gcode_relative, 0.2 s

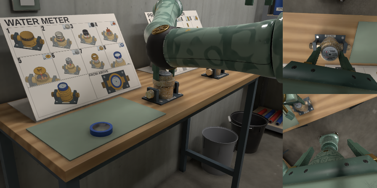R 399 -105 317, 0 0 -100, 0 -100 0, 110. L 612 50 78, 1 0 -100, 10 100 0, 58. Base. Camera 37 673 319, 69 -63 -35, -67 -74 2

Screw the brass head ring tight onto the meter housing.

T2 G91 G1 X0.0 Y0.4 Z-0.3 A0.4 B0.0 C-24.1 S49.9
